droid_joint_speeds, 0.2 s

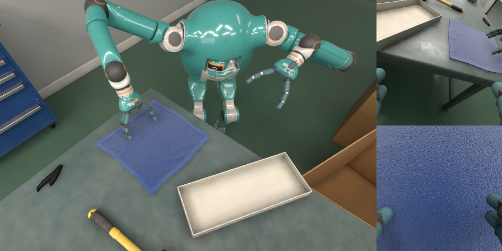R joints 69 127 -44 119 -58 46 -113, 477 -385 42, 36 24 -90, 64 -77 5, 116, tips 0 -68 146, 12 66 147, -12 66 147. L joints 70 77 -2 142 -93 65 -45, 447 97 153, 46 -71 -54, -67 -68 32, 126, tips 0 75 145, 12 -74 147, -12 -74 147. Torso joints 270. Camera 1039 -243 773, -60 5 -80, 9 100 -1

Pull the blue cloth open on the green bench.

[-0.11, -0.13, 0.03, 0.00, -0.18, -0.08, 0.12, 0.10, 0.000, 0.000, 0.000, 0.000, 0.000, 0.000, 0.000, 0.000, 0.000, 0.01, 0.00, -0.01, 0.00, 0.00, 0.00, 0.00, 0.00, 0.000, 0.000, 0.000, 0.000, 0.000, 0.000, 0.000, 0.000, 0.000, 0.000]
